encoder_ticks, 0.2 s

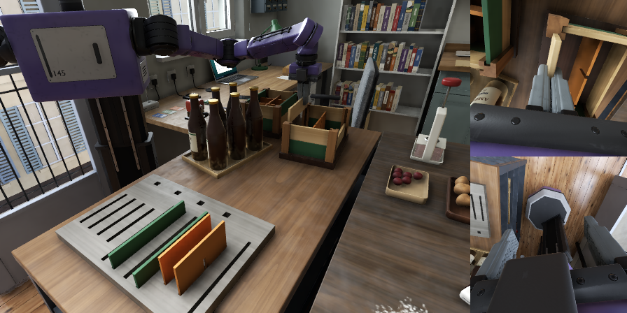R joints 156 53 56 108 -5 -125 111, 401 -240 413, 0 0 -100, -35 -94 0, 94. L joints 116 136 83 99 -60 -132 -26, 143 693 149, -2 2 -100, 60 80 0, 6. Torso joints 835. Base. Camera 1026 356 446, -87 9 -48, 13 99 -4
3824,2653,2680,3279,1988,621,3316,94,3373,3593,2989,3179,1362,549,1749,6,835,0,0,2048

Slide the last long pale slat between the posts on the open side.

3824,2652,2680,3279,1988,621,3316,94,3384,3597,2976,3177,1346,559,1740,0,835,0,0,2048
